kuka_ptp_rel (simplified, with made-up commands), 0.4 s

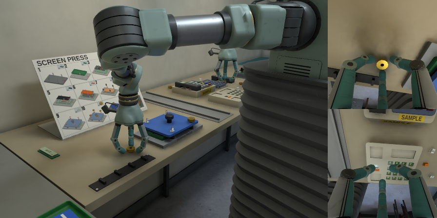R joints 93 37 -102 91 -116 95 -52, 542 -211 920, 0 0 -100, -24 -97 0, 38, tips 0 -27 147, 23 13 147, -24 14 147. L joints 92 77 -120 113 -123 75 -16, 360 439 818, 0 0 -100, 84 -55 0, 39, tips 0 28 146, 24 -14 146, -24 -14 146. Torso joints 374. Base. Camera -328 826 1229, 75 -57 -34, -60 -80 0

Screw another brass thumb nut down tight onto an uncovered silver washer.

L: PTP_REL {A1 -0.04, A2 -0.02, A3 0.00, A4 -0.04, A5 0.01, A6 -0.05, A7 0.01}
L: GRIP(30.6)
L: SET_thumb({thumb_x 0.0, thumb_y -4.1, thumb_z 0.0})
L: SET_index({index_x -3.6, index_y 2.4, index_z 0.1})
L: SET_middle({middle_x 3.6, middle_y 1.4, middle_z -0.1})
